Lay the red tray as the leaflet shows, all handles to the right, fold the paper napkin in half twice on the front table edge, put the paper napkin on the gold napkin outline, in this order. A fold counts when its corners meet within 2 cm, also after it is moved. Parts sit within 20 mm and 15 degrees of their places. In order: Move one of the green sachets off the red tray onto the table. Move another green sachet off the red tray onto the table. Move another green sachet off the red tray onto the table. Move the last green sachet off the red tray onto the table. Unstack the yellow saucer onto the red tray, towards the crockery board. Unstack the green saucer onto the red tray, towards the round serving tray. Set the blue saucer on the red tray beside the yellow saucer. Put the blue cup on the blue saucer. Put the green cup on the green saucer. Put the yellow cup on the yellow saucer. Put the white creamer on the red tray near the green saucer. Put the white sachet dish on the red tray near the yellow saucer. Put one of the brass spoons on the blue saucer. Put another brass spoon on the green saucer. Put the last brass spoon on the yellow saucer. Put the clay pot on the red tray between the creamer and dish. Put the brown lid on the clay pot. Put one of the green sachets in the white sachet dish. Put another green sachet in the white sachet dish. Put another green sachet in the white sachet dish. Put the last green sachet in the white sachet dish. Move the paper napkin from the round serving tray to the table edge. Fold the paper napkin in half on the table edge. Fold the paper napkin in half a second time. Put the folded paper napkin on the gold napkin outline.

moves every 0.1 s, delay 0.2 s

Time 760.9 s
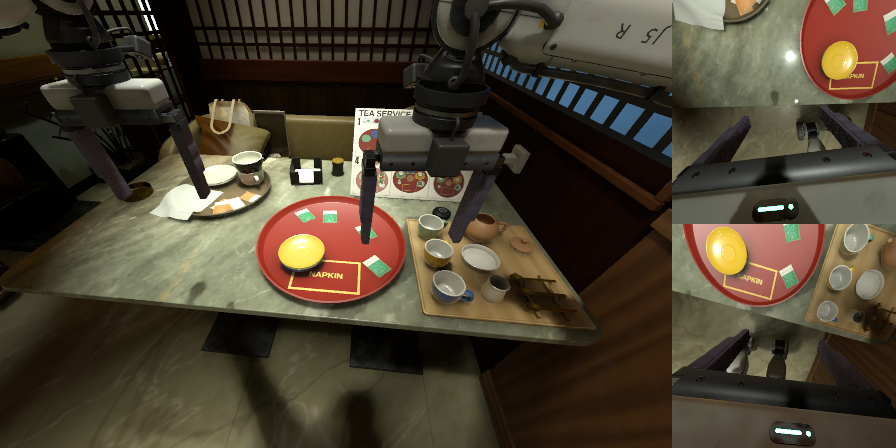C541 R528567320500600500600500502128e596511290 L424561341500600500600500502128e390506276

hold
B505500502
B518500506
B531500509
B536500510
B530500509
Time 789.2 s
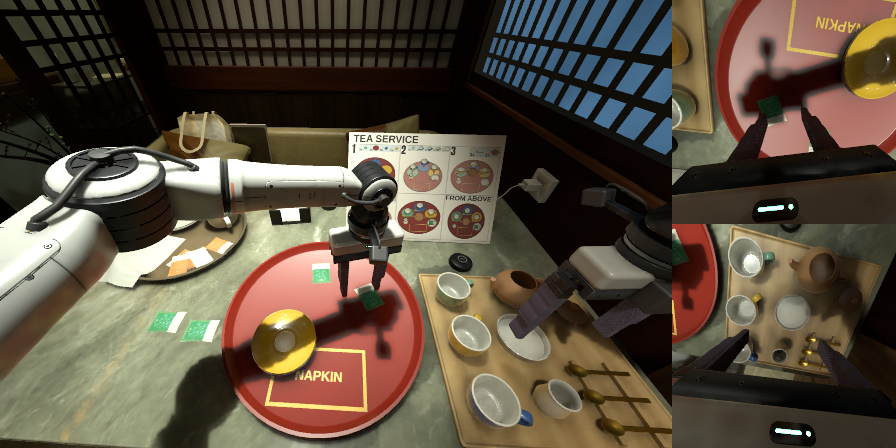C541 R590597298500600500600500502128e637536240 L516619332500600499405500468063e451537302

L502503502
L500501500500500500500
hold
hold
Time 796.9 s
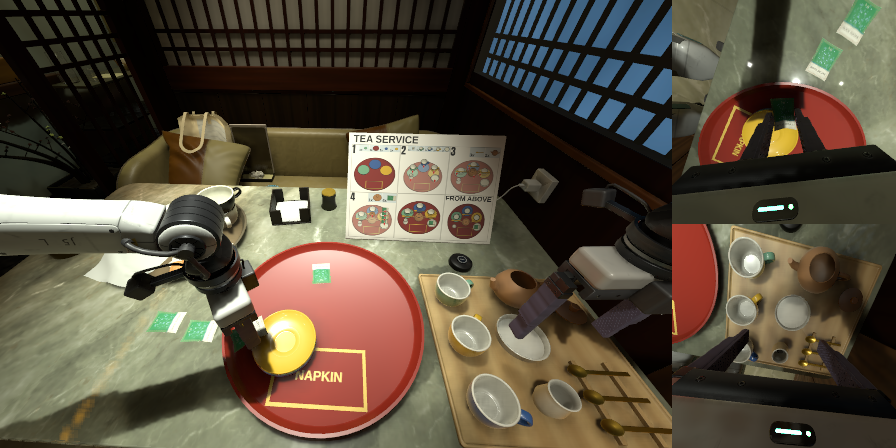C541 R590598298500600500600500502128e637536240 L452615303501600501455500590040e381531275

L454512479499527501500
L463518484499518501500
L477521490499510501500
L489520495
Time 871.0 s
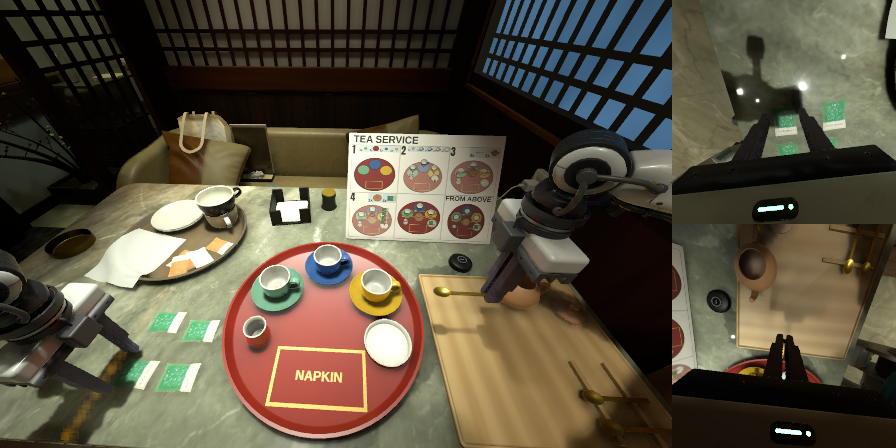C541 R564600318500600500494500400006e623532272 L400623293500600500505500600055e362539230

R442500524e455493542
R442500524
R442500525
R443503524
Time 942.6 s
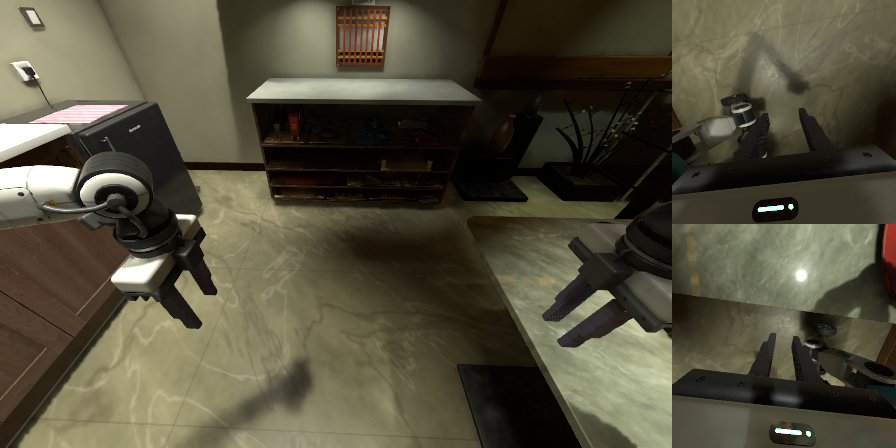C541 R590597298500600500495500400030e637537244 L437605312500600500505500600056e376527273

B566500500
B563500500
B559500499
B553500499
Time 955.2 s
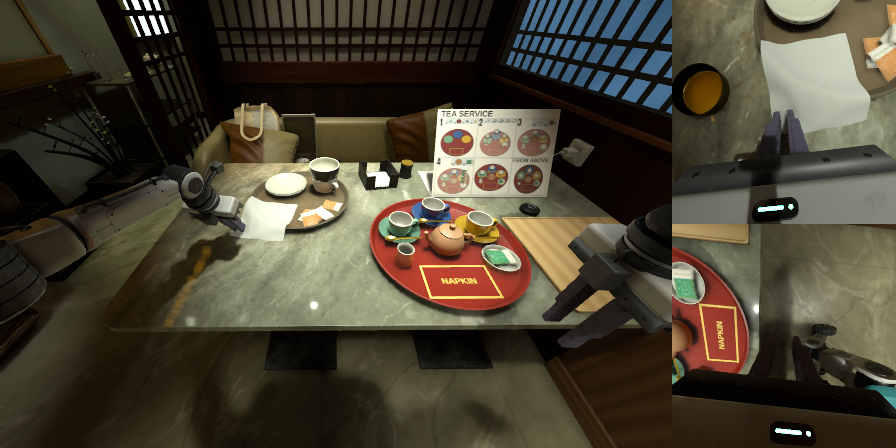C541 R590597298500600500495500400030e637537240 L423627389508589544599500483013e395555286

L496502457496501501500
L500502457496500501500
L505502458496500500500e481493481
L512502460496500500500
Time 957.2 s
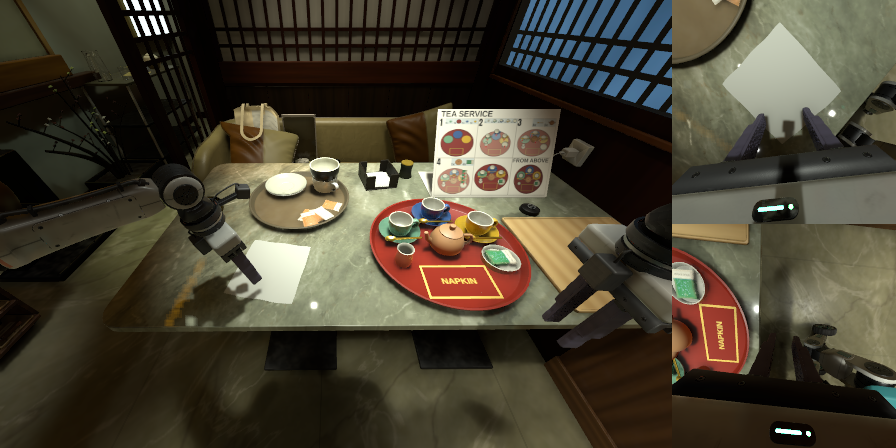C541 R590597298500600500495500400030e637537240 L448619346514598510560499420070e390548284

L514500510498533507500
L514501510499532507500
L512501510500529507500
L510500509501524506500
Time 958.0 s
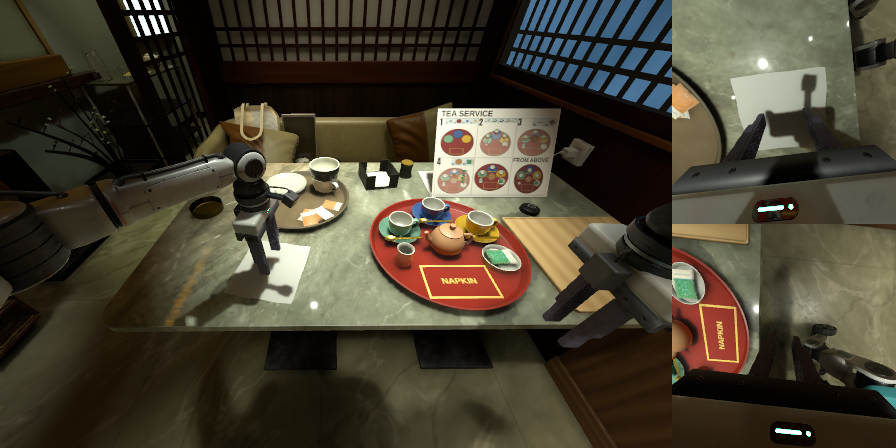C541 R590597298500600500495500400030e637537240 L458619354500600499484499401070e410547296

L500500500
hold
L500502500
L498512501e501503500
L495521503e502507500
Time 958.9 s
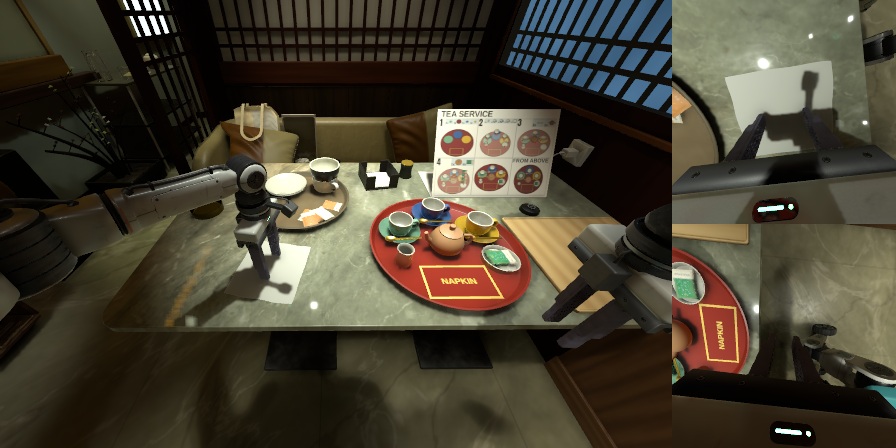C541 R590598298500600500495500400030e637537240 L457627355500600499483500401070e411550296

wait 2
L499501500
R493500502501500500532 L505501497500499500500
R480500506503499500500 L516501491500498500500
R467502511504499500500 L527501485500497500500
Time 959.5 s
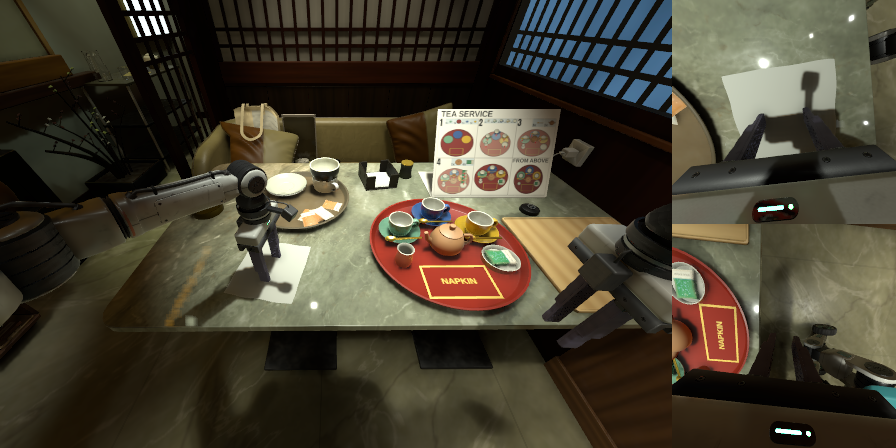C541 R589598298500600500495500400030e637537241 L456628355500600500484500401070e411550296

R456505515505499500500 L534502481500496500500
R450509517507498500500 L538502479500495500500
R448514516508498500500 L539502478499495500500
R450518516507498500500e477499546 L540502477499496500500
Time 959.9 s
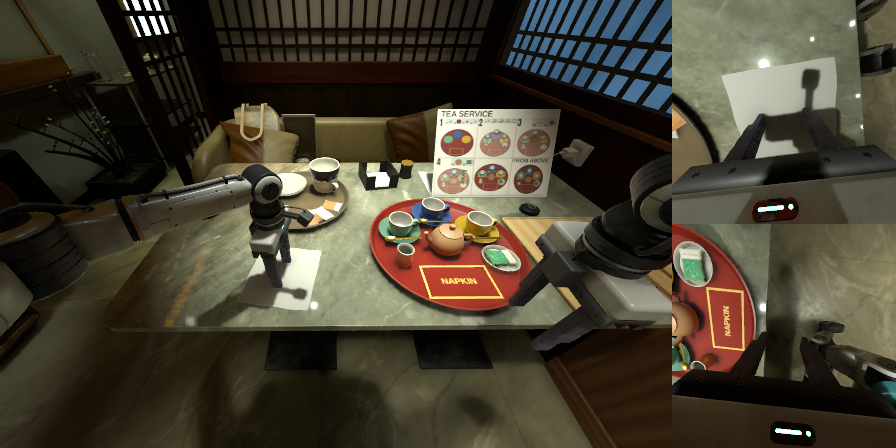C541 R574599303501600507497507400062e632535256 L469628348500600500489500401070e415551298

R451519516507498501500 L540502477500496500500e519500505
R455517515507499501500 L538502478500495500500
R461515513506499501500 L536502480499496499500
R470512510504499501500 L530502483499497499500
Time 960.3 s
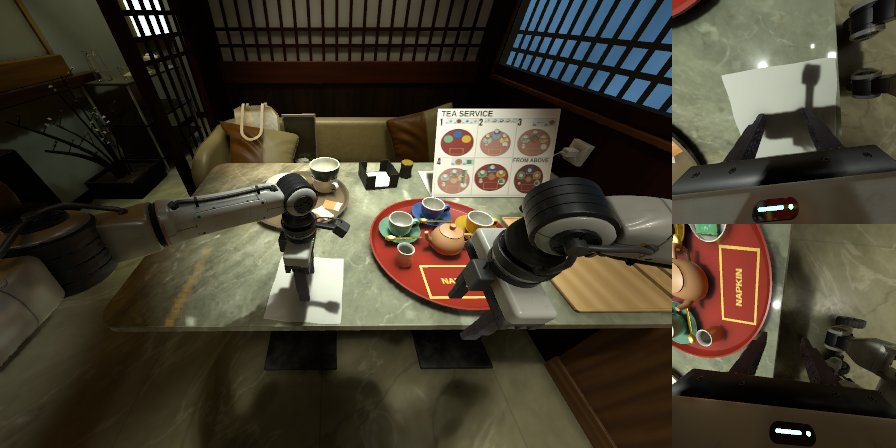C541 R551607310501598518500518402062e620536276 L486628339500600500496500400070e424552300

R479509508503499501500 L523502487500497500500
R487505505 L513495490501498500490
R495502502501500500500 L504483493502499500490
R499500500501500500500 L494477492508500500492
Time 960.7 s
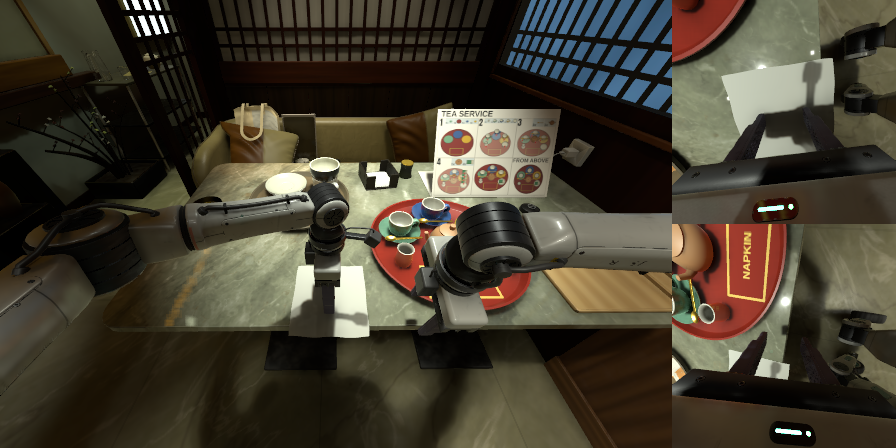C541 R539612314500597523501523403062e613538285 L498628332500600500501500400070e430553301

L485483483516500500500
R499500499501500500500 L479489476521500500500
R492503498505500500500 L475494470524500501500
R483507495511500500500 L473496466526500501500e476496493
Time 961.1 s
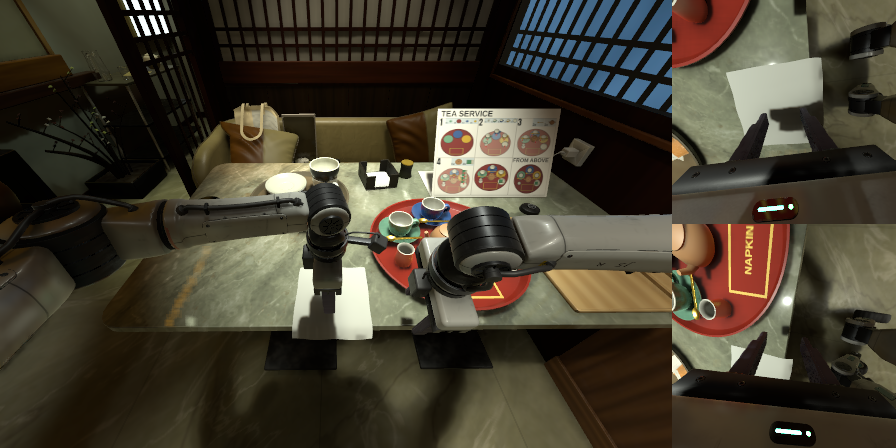C541 R539612315500597524501524403062e612539285 L494620327500598518501518402062e418548299

R475511492517500499500 L476497468524501500500
R469511490520500500500 L480497473520500500500
R470510491519500501500 L485498479514500500500
R474508492517500501500 L490499486510500500500
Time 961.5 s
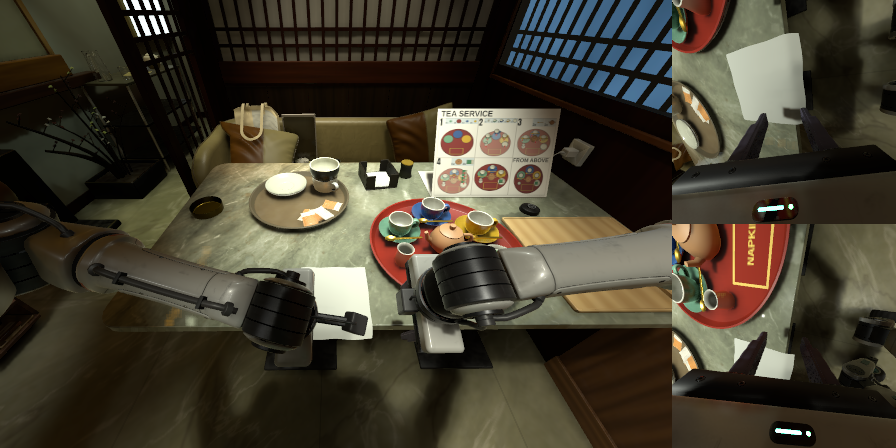C541 R530615312501590543501543410062e601544293 L483618313500585553501553415062e411549297

R480506494513500500500e462514516 L495500493505500501500
R486503496508500500500e471504511 L498500497502500501500
R493501498504500500500e483496507 L499500499
R498501499502500500500e491494504
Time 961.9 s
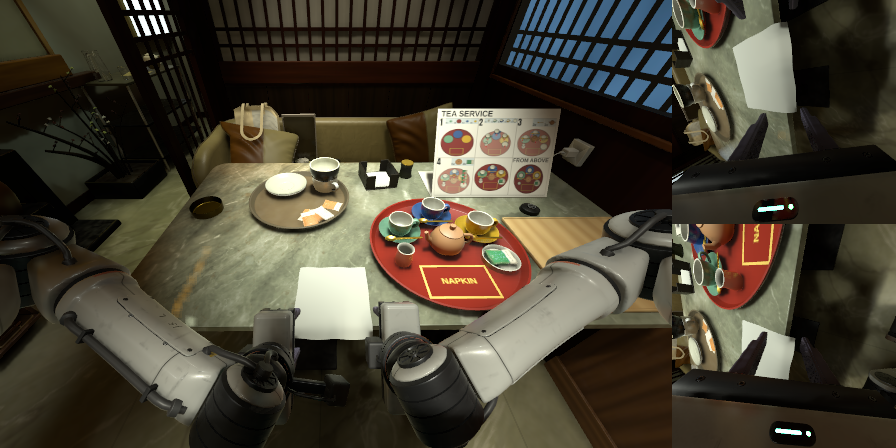C541 R520618308500578562501562422062e585551300 L479618308500577564501564423062e413552296

hold
hold
R499511506500500500503 L499510506
R499521512 L498521512
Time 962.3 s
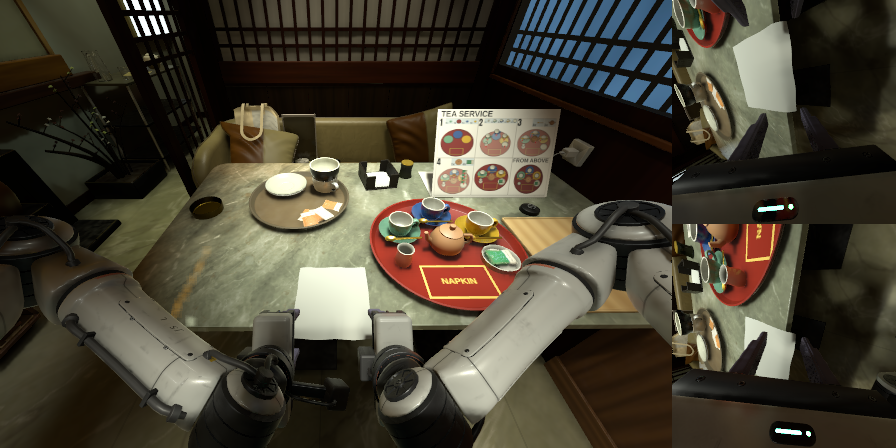C541 R519619308500576565501565424062e582550301 L479618307500577564501564423062e413552296

R499525516 L497525515
R499524517 L498524516
R499520517 L498519517
R499513516 L499513516
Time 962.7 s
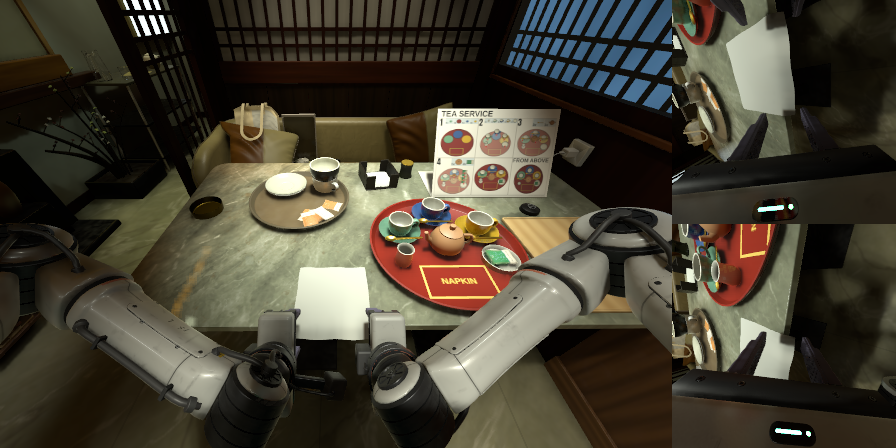C541 R518628314500576565501565424065e583553300 L478626313499577564501564423062e410555295

R500503509 L500503510
R500493503 L500493503
R500489500 L500489499e499491502
R500489498500500500496 L500490498500500500496
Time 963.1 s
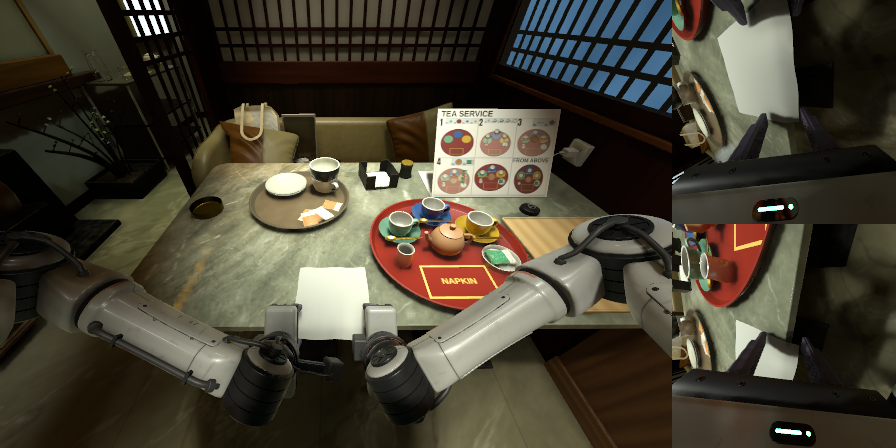C541 R518631319500576565501565424065e584553300 L478630318500577564501564423062e409555294

R500490499 L501491500
R500492501 L500492502
R500493500 L500493501
R500494498 L500494498500500500496
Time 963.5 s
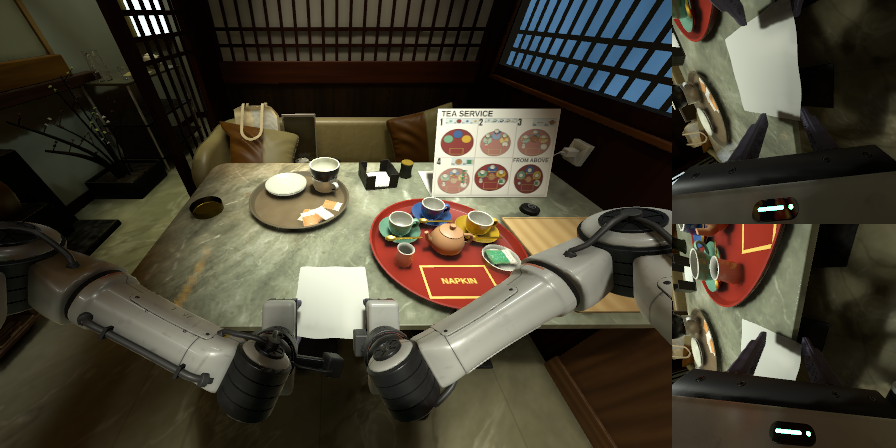C541 R518627319500576565501565424065e585551300 L478626318500577564501564423062e409552295

R500497496500500500496 L500497496
R500501496 L500501496500500500496
R500504496500500500496 L500504496
R500504497 L500504496500500500496
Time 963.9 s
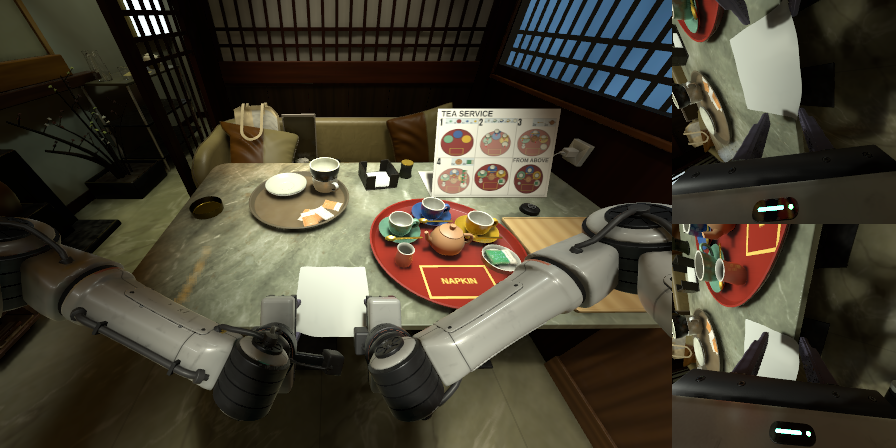C541 R518625318500576565501565424057e585550300 L478624317500577564501564423050e409551295

R500502498500500500496
L500500499500500500496
R500500500500500500496 L500500500
L500500500500500500496
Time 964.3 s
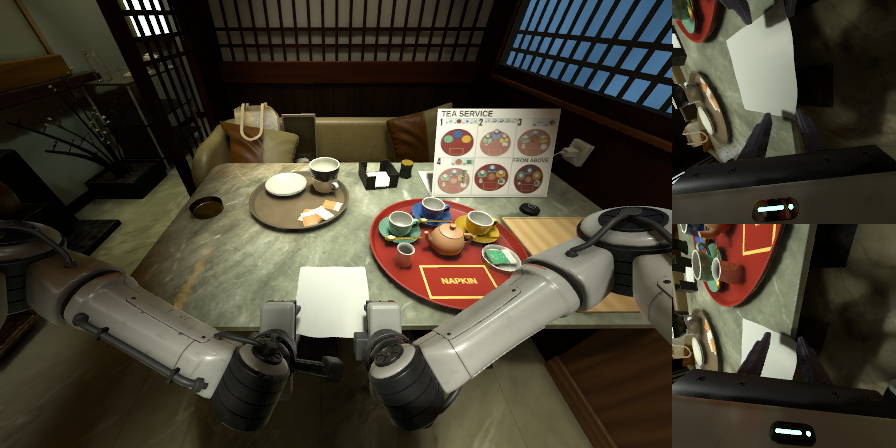C541 R518626317500576565501565424049e584551300 L478625316500577564501564423042e409552295

R500500500500500500496
L500500500500500500496
R500500500500500500496
L500500500500500500496
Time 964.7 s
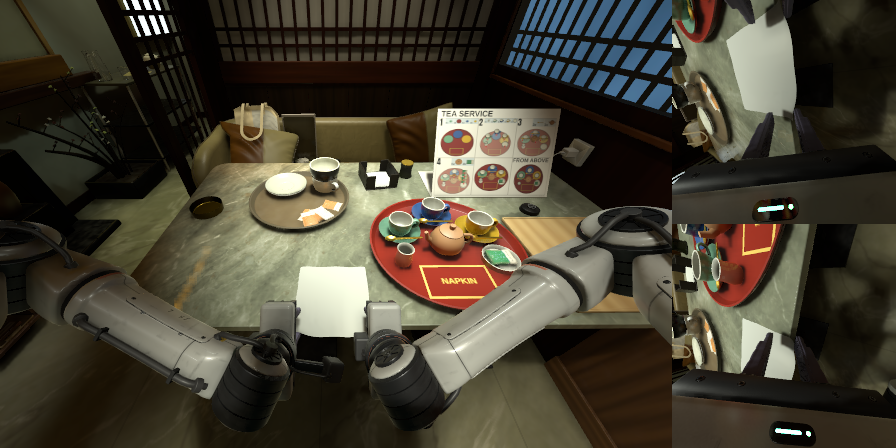C541 R518626317500576565501565424041e584551300 L478625316500577564501564423034e409552295

R500500500500500500496
L500500500500500500496
R500500500500500500496
L500500500500500500496
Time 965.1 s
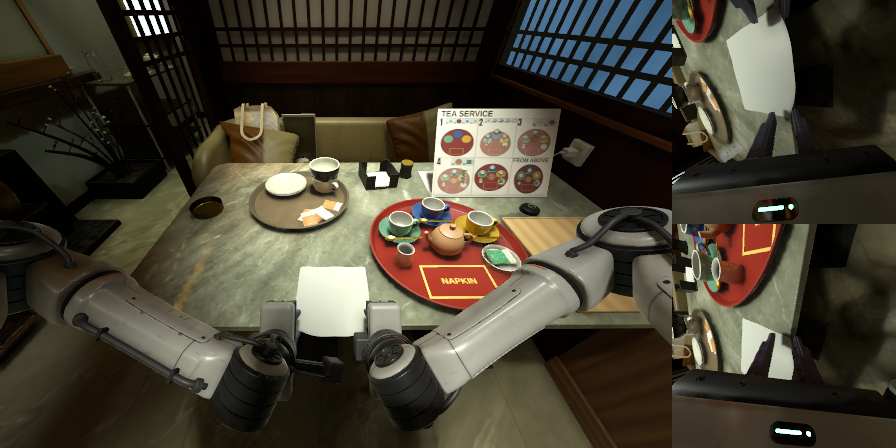C541 R518626317500576565501565424033e584551300 L478625316500577564501564423026e409552295

R500500500500500500496
L500500500500500500496
R500500500500500500496
L500500500500500500496
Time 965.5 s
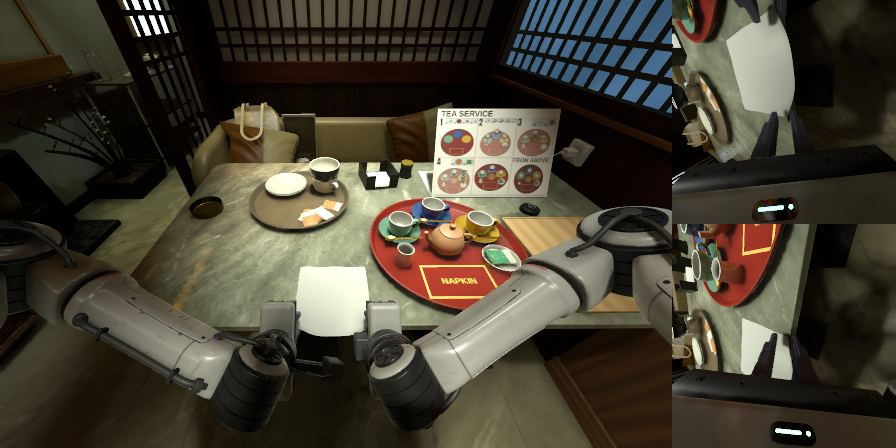C541 R518626317500576565501565424025e584551300 L478625316500577564501564423018e409552295

R500500500500500500496
L500500500500500500496
R500500500500500500496
L500500500500500500497
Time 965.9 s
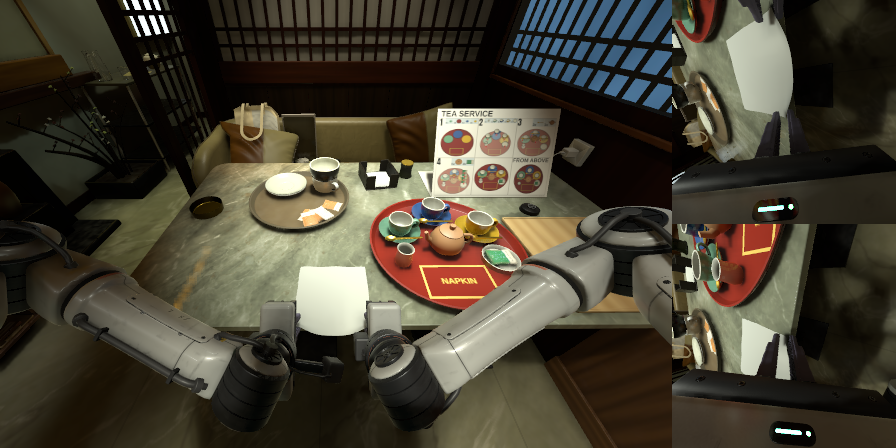C541 R518626317500576565501565424017e584551300 L478625316500577564501564423010e409552295

R500500500500500500496
L500500500500500500497
R500500500500500500497
hold
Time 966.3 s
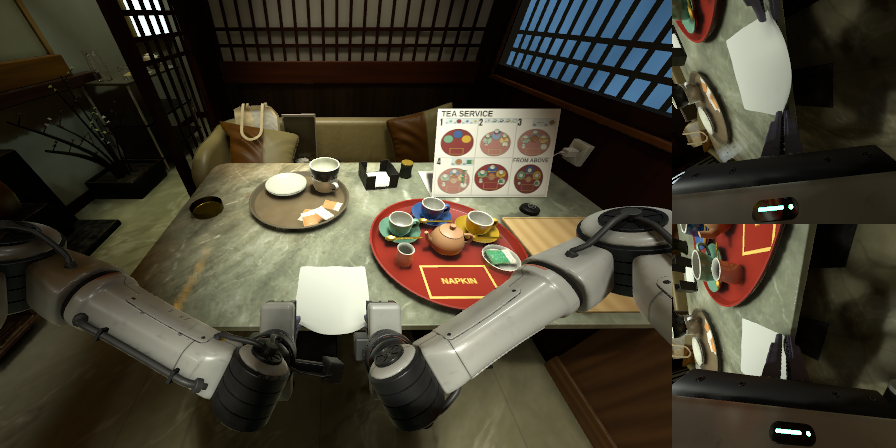C541 R518626317500576565501565424008e584551300 L478625316500577564501564423002e409552295

R500500500500500500497
hold
L500500500500500500505
R500500500500500500505
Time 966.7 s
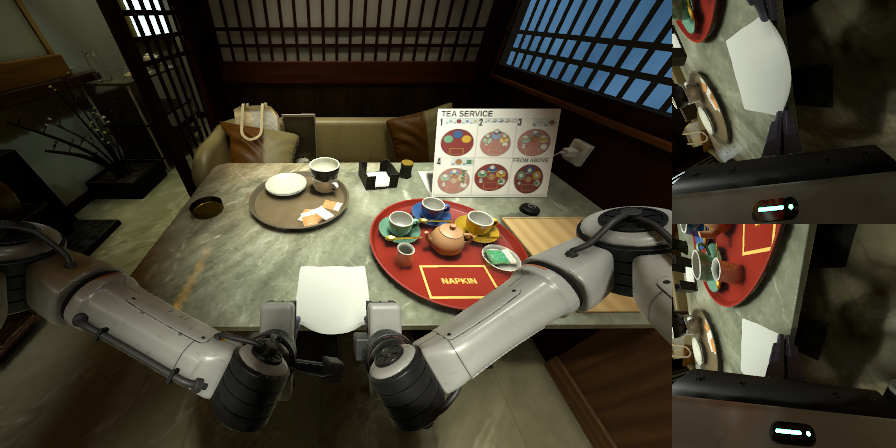C541 R518626317500576565501565424002e584551300 L478625316500577564501564423002e409552295

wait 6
R500498500498500500500 L500498501498500500500
R500494501496500500500 L500494502496500500500
R500488504493500500500e507482500 L500488505494500500500
R500483508491500500500 L499483508491500500500
R500480513488500500500 L499479513488500500500
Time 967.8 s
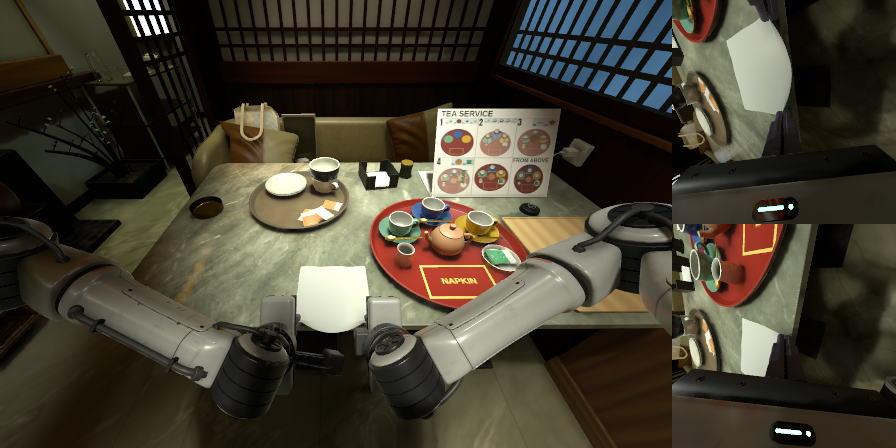C541 R518623317500580560501560420002e586547300 L478622317500580560500560420002e407549295

R500479518485500500500 L500478518485500500500
R500481523482500500500 L500481524482500500500
R500485528481500500500 L500485528481500500500
R499491531480500500500 L500491531480500499500
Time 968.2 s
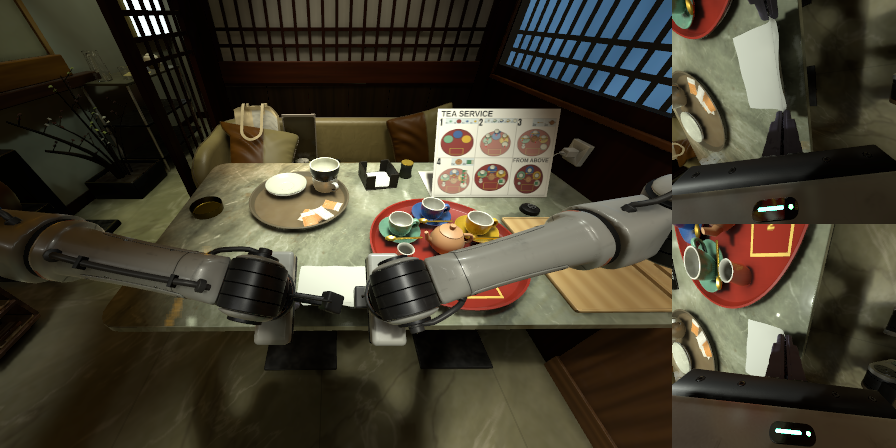C541 R518614325500591541501541409002e591537299 L477613325499591540500540409002e404539294

R499497531479499500500 L500497532479500499500
R499503531479499500500 L500503532480500500500
R500509529481500500500 L500509530481500500500
R501514526483500500500 L500514526483500500500
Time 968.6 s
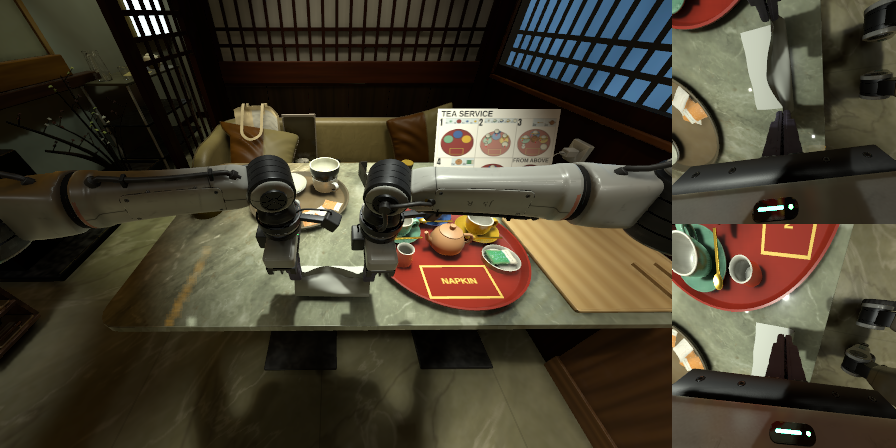C541 R518612339500600510501510400002e585537301 L477611339500600510501510400002e411538297

R501517523485500500500 L499518523485500500500
R501519518487500500500 L499520519487500500500
R501520514489500499500 L499521515489500500500
R501518510492500499500 L499519510492500501500
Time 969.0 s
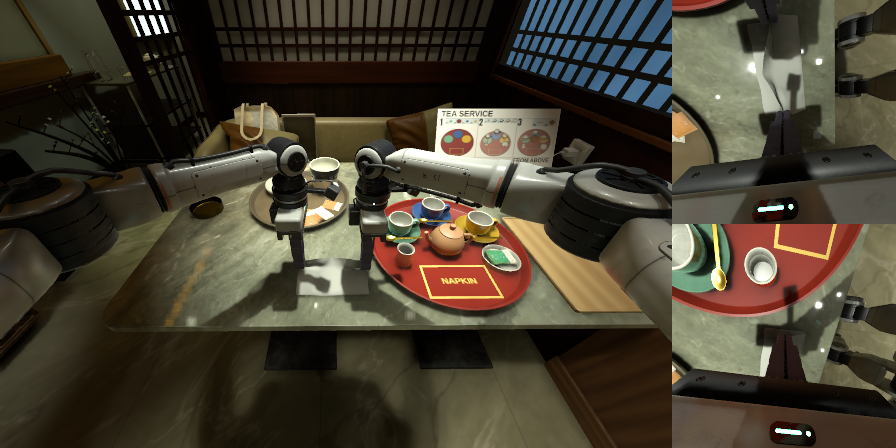C541 R517619348500599484501484401002e568543304 L478618349501599484500484401002e430544302

R501515507494500499500 L499516506494500501500
R501510503496501499500 L498510504496500501500
R501506501498501499510 L498506502498500501510
R501502501499500500500 L499502501499500501500
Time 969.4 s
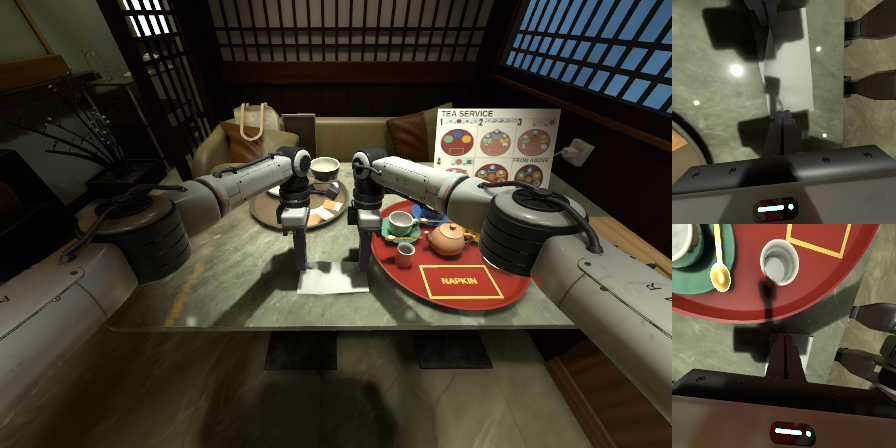C541 R517626351500596473501473404002e552549304 L478625351502596473500473404002e448549301

hold
R500500501
hold
hold
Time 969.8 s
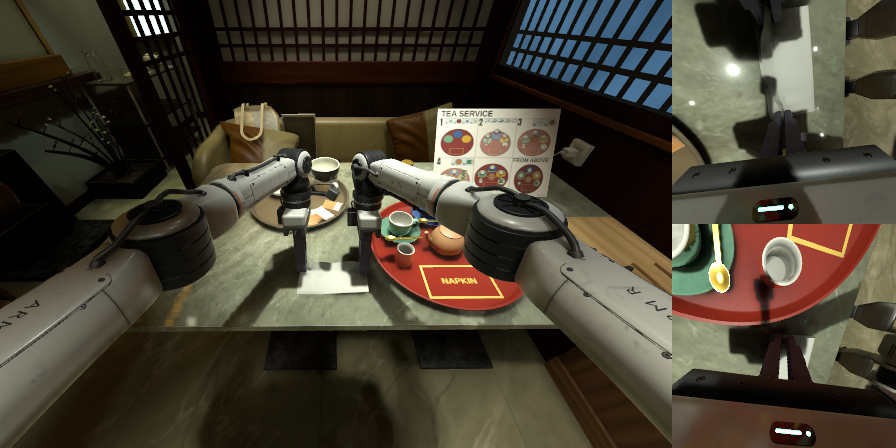C541 R517626352500596472501472404012e550549304 L478626352501596472500472404012e452549301

R500500500500500499512 L500500501500500500512
R500500504504500499500 L499501505504500501500
R500500507509500500500 L500501507509500501500
R501499509511500500508 L499499509512499500508
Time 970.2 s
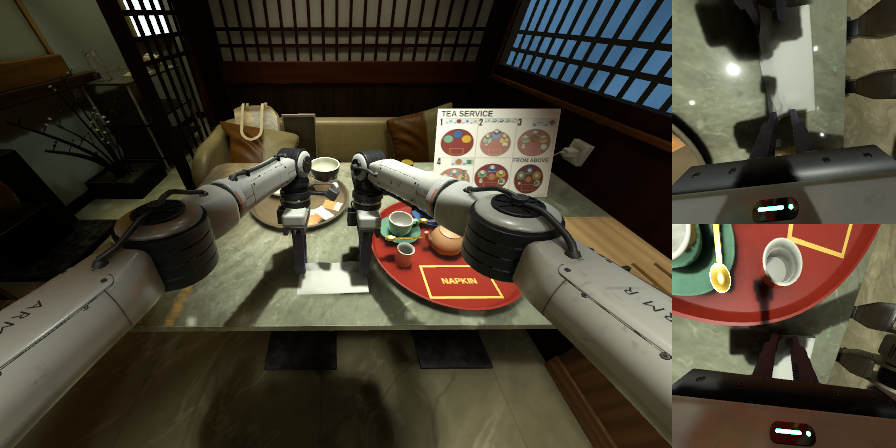C541 R517627352501597475501475403024e551549304 L477626353500597474500474403024e450549301

R500499510513500501500 L500498510513499499500e463491502
R499499512514500501500 L500499512513500499500
R500497511511500500500 L501498510510500500500
R500496509506500500500 L501495508507500500500
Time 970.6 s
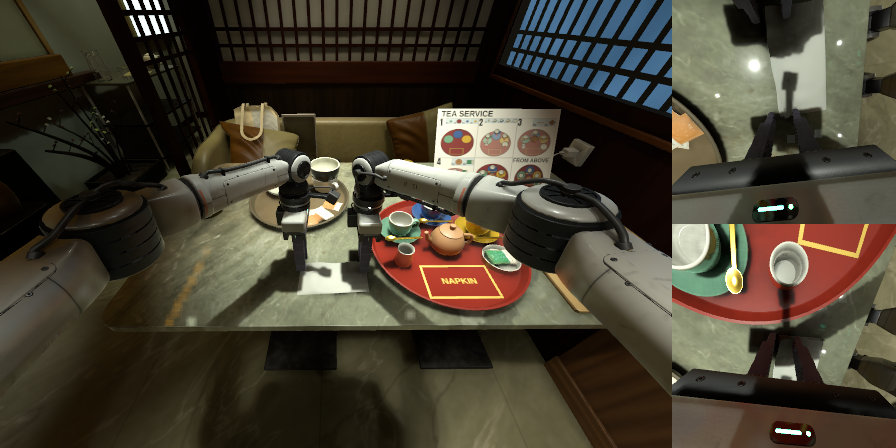C541 R517626357500600494501494400032e565546305 L477626357500600493501493400032e433546302

R500492505 L500492505
R500487501501500501530 L499489502
R505482491502500500500 L500486501
R512479476504500500500 L501485500500500500524
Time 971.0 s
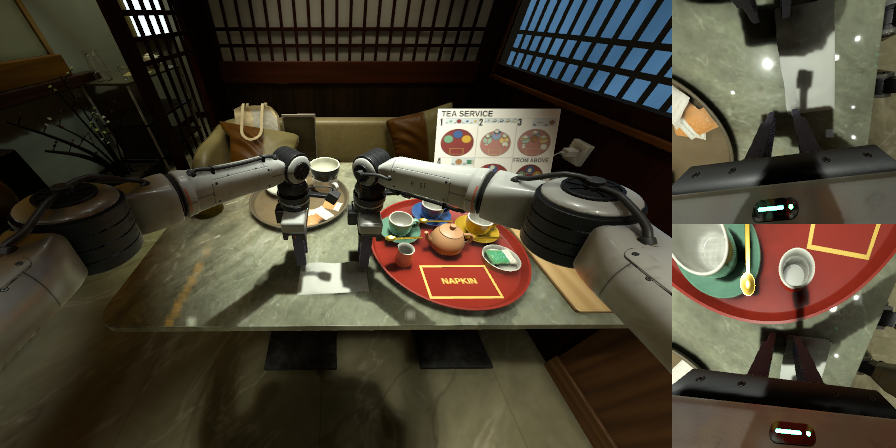C541 R517623359500600500501500400032e568543304 L477622360500600500501500400032e431544302

R517479464506500500500 L506489496
R520481457506500500500 L514496489
R522486453506500500500 L522500483
R524493450507500500500 L529501478
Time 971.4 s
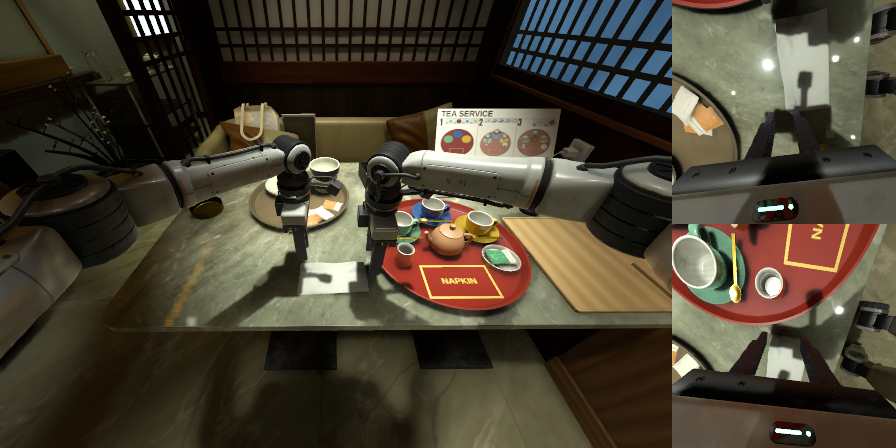C541 R524614345500600509501509400062e588536300 L480618358500600500501500400036e431542302

R524498450506500500500e540493477 L531501476e509496501
R522500453505500500500e533495478 L527501479
R519501460505500500500e527498480 L521501484
R515501469504500500500 L515501488
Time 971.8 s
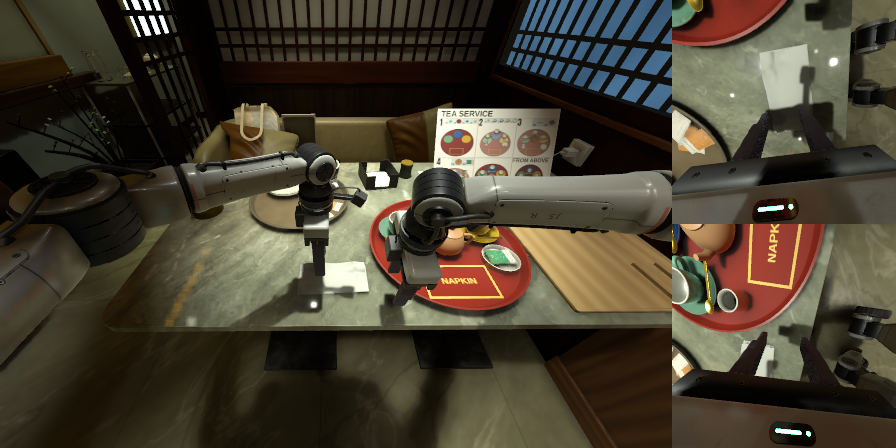C541 R534611324499598520501520402062e606533290 L493618348500600500501500400056e434541302

R509501480 L509501493
R504501491 L504501497
hold
R500500500500500499500
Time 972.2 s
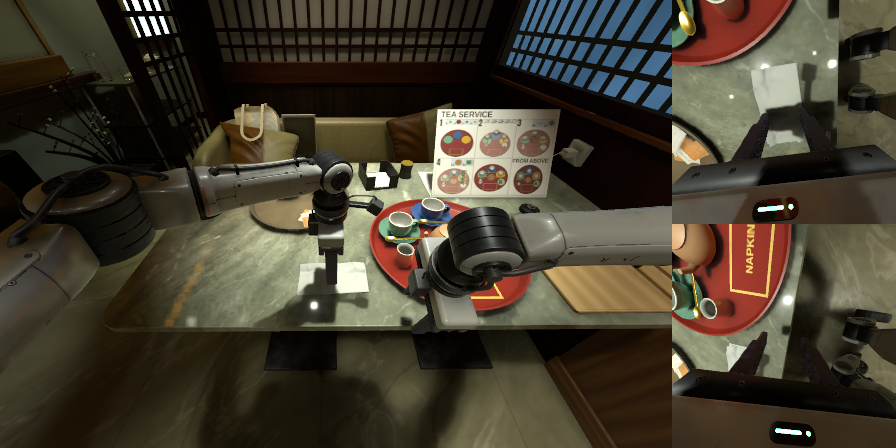C541 R539612315499597524501524403062e612534285 L497619344500600500501500400056e436542302

hold
L500500500
hold
L501507501
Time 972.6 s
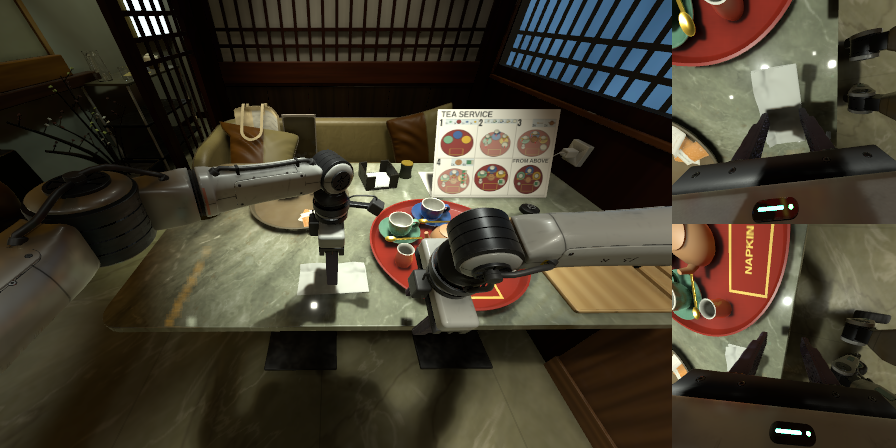C541 R539612315500597524501524403062e612534285 L497619344500600500501500400056e436542302

L501519503
L501524503
L500520503
L500513502
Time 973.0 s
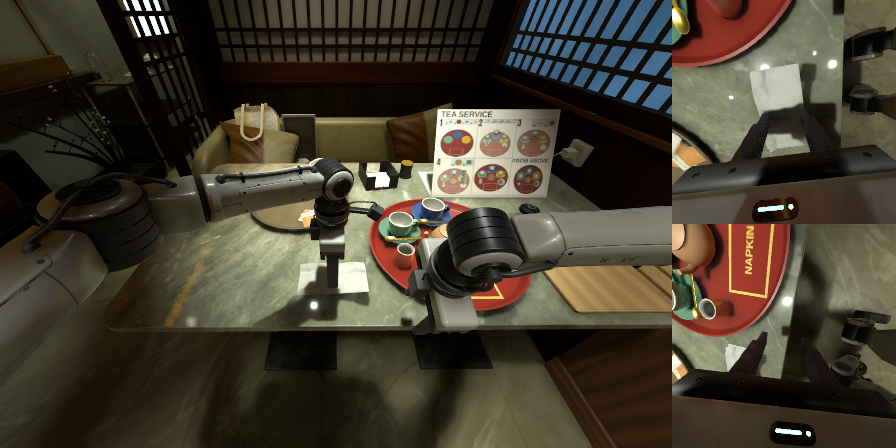C541 R539612315500597524501524403062e612534285 L498625345500600499501499400056e438545302

L500506501
hold
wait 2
L500502495500514500500
L501502490500529500500
